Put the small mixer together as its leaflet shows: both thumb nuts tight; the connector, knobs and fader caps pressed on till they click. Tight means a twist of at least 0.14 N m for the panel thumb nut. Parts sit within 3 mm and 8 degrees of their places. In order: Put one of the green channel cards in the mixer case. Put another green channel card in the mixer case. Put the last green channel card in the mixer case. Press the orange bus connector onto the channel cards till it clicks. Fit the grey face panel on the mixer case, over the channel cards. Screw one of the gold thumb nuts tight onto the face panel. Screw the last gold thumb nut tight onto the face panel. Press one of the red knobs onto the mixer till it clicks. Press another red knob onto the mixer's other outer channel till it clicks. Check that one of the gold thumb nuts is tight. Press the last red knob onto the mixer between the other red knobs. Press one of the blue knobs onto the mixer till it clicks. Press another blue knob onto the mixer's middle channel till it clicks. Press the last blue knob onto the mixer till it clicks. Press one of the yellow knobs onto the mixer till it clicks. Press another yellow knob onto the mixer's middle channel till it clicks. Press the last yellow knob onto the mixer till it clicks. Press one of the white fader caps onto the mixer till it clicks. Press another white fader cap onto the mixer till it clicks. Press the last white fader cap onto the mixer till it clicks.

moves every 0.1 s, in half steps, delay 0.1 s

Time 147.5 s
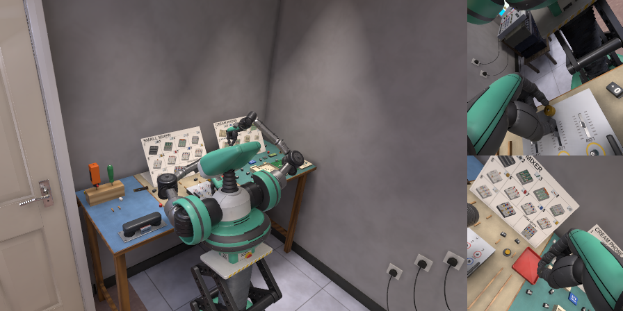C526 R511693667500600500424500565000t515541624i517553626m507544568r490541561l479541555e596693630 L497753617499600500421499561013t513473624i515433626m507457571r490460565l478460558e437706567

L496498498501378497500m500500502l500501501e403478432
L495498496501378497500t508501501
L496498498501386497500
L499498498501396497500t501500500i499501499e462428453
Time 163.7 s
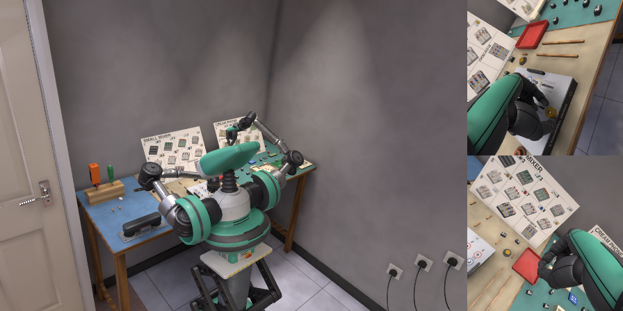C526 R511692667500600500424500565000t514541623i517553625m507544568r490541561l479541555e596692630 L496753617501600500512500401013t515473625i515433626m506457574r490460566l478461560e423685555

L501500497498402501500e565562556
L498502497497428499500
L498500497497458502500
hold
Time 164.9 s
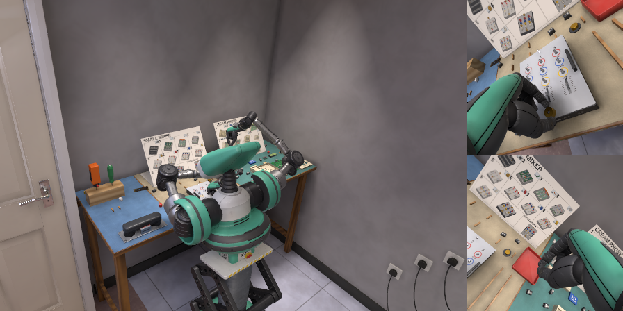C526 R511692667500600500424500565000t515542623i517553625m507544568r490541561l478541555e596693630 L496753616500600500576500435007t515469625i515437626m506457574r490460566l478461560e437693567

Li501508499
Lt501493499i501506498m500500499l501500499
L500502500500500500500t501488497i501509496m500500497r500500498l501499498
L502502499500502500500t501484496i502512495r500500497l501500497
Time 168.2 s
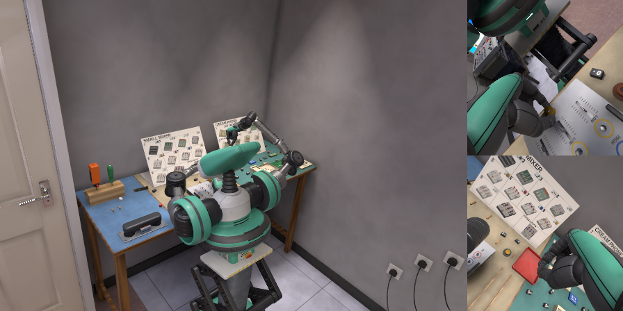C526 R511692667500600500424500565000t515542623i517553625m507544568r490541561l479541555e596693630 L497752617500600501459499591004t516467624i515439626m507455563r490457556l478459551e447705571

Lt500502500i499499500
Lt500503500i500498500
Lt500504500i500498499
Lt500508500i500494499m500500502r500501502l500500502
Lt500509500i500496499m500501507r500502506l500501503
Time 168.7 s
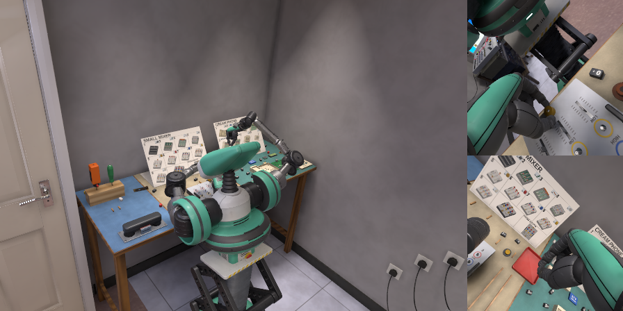C526 R511692667500600500424500565000t515542623i517553625m507544568r490541561l478541555e596693630 L497753617500600501459499591008t516468624i515436626m507455563r490457556l478459551e447705571

L500500500t499508501i500498500m500501505r500501504l501502506
Lt499506501m500503505r500503504l500501503
L500500500498492501500t499505501i500501500m500502504r500501505l500500502
L500500500500478500500t499504500l500500502
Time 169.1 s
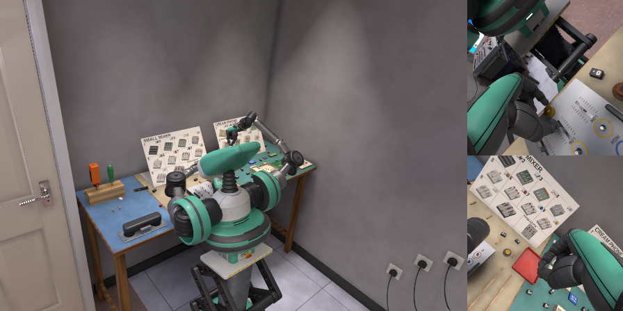C526 R511692667500600500424500565000t515542623i517553625m507544568r490541561l479541555e596693630 L497753617500600501459499591015t515475624i515432626m507458569r490460562l478460556e447705571

L498502501500454500500r500499503
Rt500504499 L498502501500424500500m500499502r500500502e432506472
L497502499499398498500t500501500r500500501l501500502
L497500499499384498500t501500501e395498441
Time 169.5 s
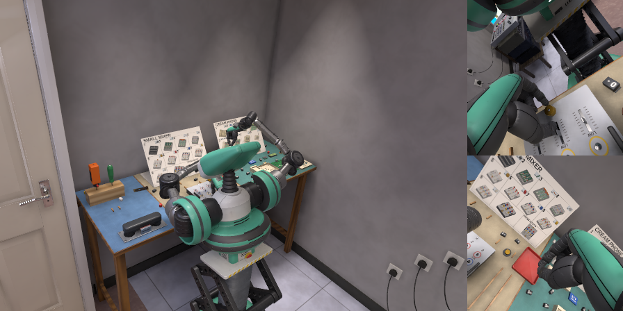C526 R511692667500600500424500565000t515542623i517553625m507544568r490541561l479541555e596693630 L497753617499600501428498569016t513477624i515433625m507458572r490460566l478460558e439706568

L494500499499378498500t503500501m499499501
Rt501503499 L493500497499376498500t507500501m499499501l500501501e410470432
L496500498501380497500t506499501
L497500499501390497500t502495499i500505499e451434446
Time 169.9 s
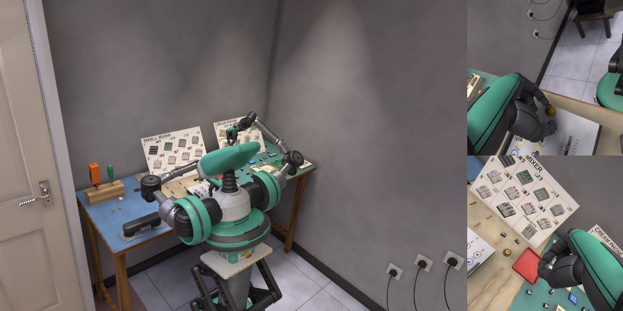C526 R511692667500600500424500565000t515542623i517553625m507544568r490541561l479541555e596693630 L496753617499600500400499493017t515476625i516432625m506457574r490460566l479461560e420703557

L500500500501398497500t501489498i501510498m500500498r500500498l500499498e478404459
L503498501501410497500t499499500i499500500m500500501r500499500l501500500e507384474
L502498499502418499500i499496501m500500501r500500501
L502500496502424499500r500500501l500500501e526432495
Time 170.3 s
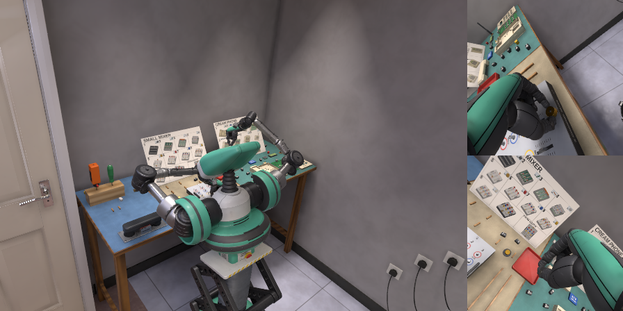C526 R511693667500600500424500565000t515542623i517553625m507544568r490541561l479541555e596693630 L496753617500600500427500432009t515471624i516436625m506457574r490460565l479461559e415686548

L500500496500418500500t500502500e507502510
L499500498499406498500e500554526
L498500501499394498500
L499500503500386500500
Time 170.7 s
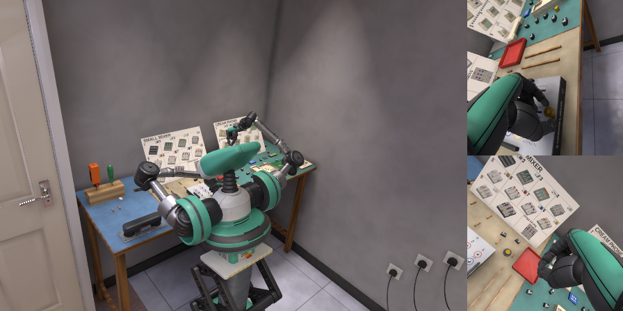C526 R511692667500600500424500565000t515542623i517553625m507544568r490541561l479541555e596693630 L496753616500600500478500402013t515473624i515433625m506457574r490460566l478461560e418682550

L503500501501382502500
L502500499501384502500e580526565
L501500497498396501500e567562559
L498500497497422502500
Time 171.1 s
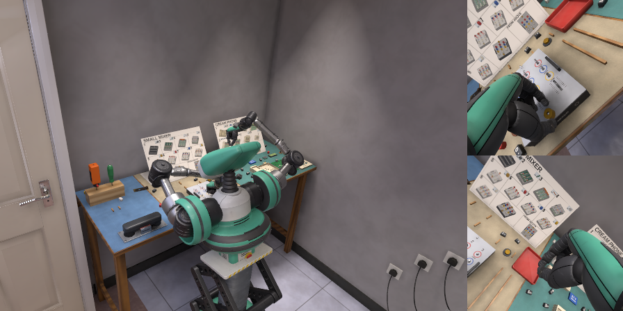C526 R511692667500600500424500565000t515542623i517553625m507544568r490541561l479541555e596693630 L496753617501600501554501416013t515474624i515433626m506457574r490460566l478461560e430685561

L498502497497452502500
L500500496498478501500
hold
hold
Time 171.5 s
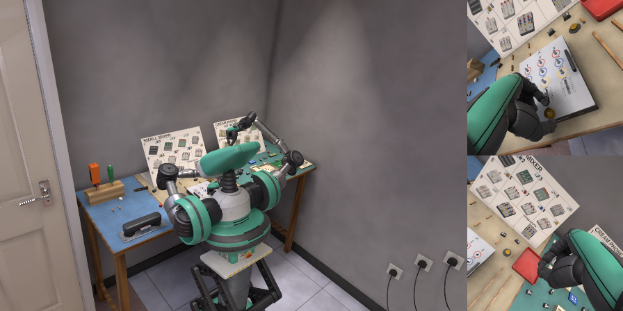C526 R511692667500600500424500565000t515542623i517553625m507544568r490541561l478541555e596693630 L496753617500600501576500435013t515474624i515433626m506457574r490460566l478461560e437692566

L500500500
Lt500498500i500502500
Lt500495500i500505500
Lt500495500i500506500
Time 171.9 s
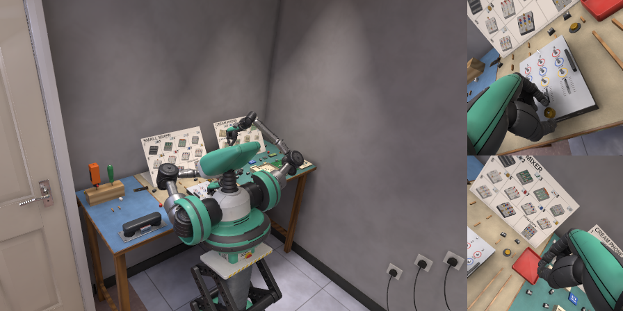C526 R511692667500600500424500565000t515542623i517553625m507544568r490541561l479541555e596693630 L496753616500600500576500435012t515473624i515434626m506457574r490460566l478461560e437692566

Lt500495500i500506500
Rt500502499 Lt500501500i501507500
hold
Lt500495499i501506498
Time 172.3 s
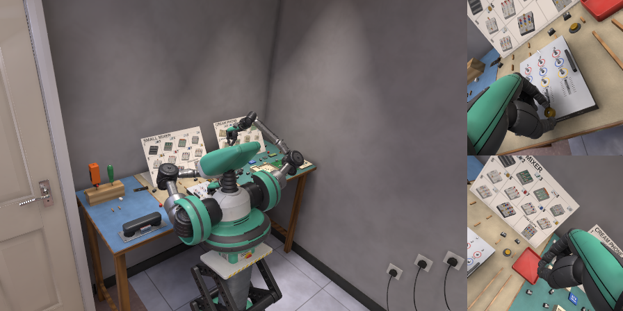C526 R511692667500600500424500565000t515542623i517553625m507544568r490541561l479541555e596693630 L496753616500600500576500435008t515471625i515439627m506457574r490460566l478461560e437692566

Lt501489497i502510496m500500497r500500497l501500498
Lt501486496i502512495
L502500499500512500500m500500497r500500497l501500497
L500500500500528500500t501489497m500500497r500500497e477512491
L498500501500558500500m500500497r500500497l501500498e449520476
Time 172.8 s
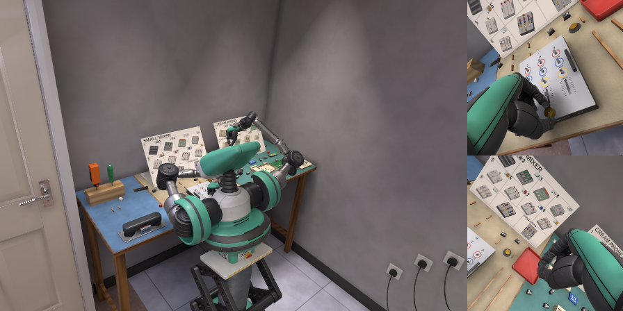C526 R511692667500600500424500565000t514541623i517553625m507544568r490541561l479541555e596693630 L496753616500600500575500433005t515469624i516440625m506456571r490460563l479461557e437692566

L501500502500588500500m500500497r500500497l500500498
Rt500503499 L501500502500610500500
L500500500500618500500m500500497r500499497l500500498
L500500500502616499500e425512436
